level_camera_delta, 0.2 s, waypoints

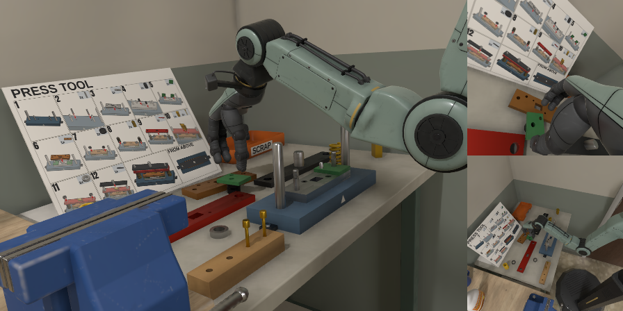R -24 228 886, 1 100 0, -45 0 89, 67, tips 19 13 149, 31 99 150, 8 99 150, -13 48 80. Base. Camera 306, -2 24 97, 100 8 0

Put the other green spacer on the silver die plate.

R501498500500482500501t500500500i500500500m500500500r500500500 B500500500
